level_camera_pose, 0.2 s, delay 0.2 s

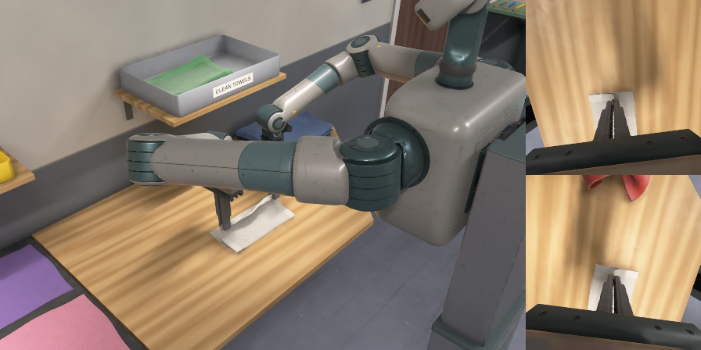R 35 954 1308, 4 100 -4, 73 -6 -68, 4. L -110 955 1160, 5 100 -5, -73 6 68, 4. Base. Camera 1015, 0 56 83, 100 0 0
R509739577504600496573494432004 L473739540505600495427506568004 B500500500

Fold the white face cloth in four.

R505747581506600494573492432000 L469747543506600494427508568000
